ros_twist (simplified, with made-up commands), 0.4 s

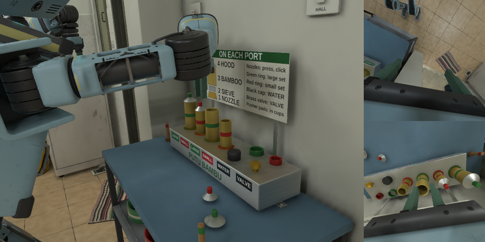R 575 -216 254, 1 -1 -100, 24 97 0, 29. L 362 300 346, 0 0 -100, 0 100 0, 110. Base. Camera -89 -898 463, 61 73 -30, 75 -66 -7

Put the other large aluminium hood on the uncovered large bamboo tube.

right_twist: {linear: {x: -0.173, y: -0.198, z: -0.110}, angular: {x: 0.00, y: 0.02, z: 0.00}}
right_gripper: {position: 0.031}
left_twist: {linear: {x: 0.000, y: 0.000, z: 0.000}, angular: {x: 0.00, y: 0.00, z: 0.00}}
left_gripper: {position: 0.110}
cmd_vel: {linear: {x: 0.000, y: 0.000}, angular: {z: 0.000}}
